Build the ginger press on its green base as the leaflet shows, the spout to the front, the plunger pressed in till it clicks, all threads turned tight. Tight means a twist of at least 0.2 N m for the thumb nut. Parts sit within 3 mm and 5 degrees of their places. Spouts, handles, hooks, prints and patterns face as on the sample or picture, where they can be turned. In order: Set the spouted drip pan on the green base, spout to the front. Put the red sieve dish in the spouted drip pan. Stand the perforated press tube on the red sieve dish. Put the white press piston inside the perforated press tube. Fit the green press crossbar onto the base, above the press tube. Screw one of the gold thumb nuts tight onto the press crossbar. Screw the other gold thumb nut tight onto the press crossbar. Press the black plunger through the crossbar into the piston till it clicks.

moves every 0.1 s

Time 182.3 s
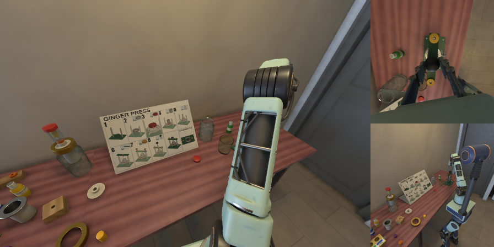C537 R607609401509599508568500426042e549530325

R500511500
R500513500
R500515500
R500517500
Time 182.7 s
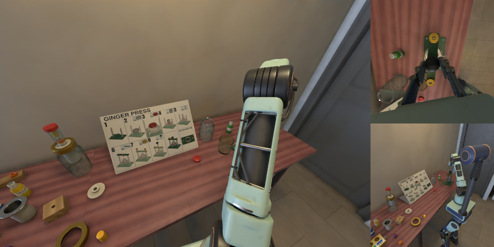C537 R607609401509599509568500426042e549530326

R500519501
hold
hold
R500506501
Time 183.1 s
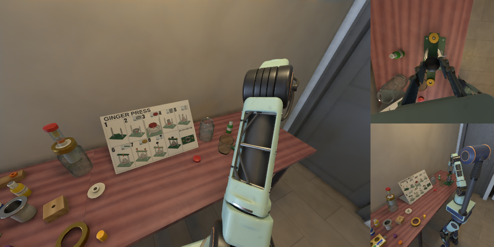C537 R607609401509599509568500426042e549530326

R500495501
R500492501
hold
R501499499
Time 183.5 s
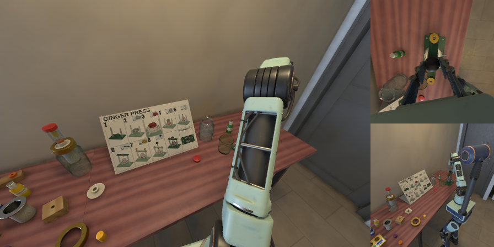C537 R606607401508599507568500426042e549530325

R501503500
R500503500
hold
hold
hold
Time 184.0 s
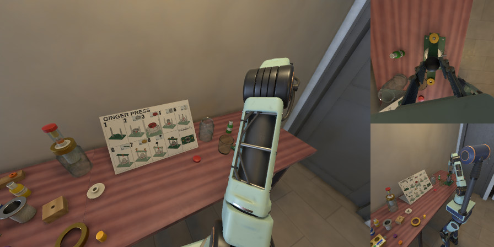C537 R607608401508599508568500426042e549530325

R500500500500500500515
hold
hold
hold
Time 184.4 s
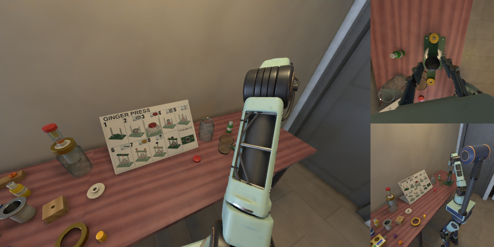C537 R606608401508599508568500426057e549530325

hold
hold
R500493500
R500485500
R500478500
